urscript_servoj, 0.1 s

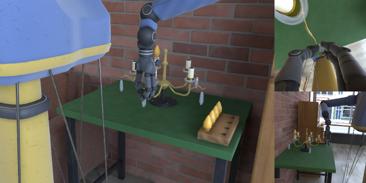R joints 86 34 -119 134 -68 -23 -61, 446 -138 119, -1 0 -100, -38 -93 0, 1, tips 0 -13 177, 15 10 178, -15 12 178. Torso joints 833. Base. Camera -544 -728 520, 80 51 -32, 54 -84 2
servoj([1.5089, 0.5920, -2.0817, 2.3414, -1.1955, -0.4054, -1.0692])
rq_move(253)
set_thumb([0.000, -0.013, 0.177])
set_index([0.015, 0.010, 0.178])
set_middle([-0.015, 0.012, 0.178])
set_torso([0.833])
set_base([0.000, 0.000, 0.0000])

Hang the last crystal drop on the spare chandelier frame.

servoj([1.5088, 0.5922, -2.0802, 2.3358, -1.1939, -0.4018, -1.0794])
rq_move(255)
set_thumb([0.000, -0.007, 0.175])
set_index([0.015, 0.008, 0.177])
set_middle([-0.015, 0.006, 0.175])
set_base([0.000, 0.000, 0.0003])
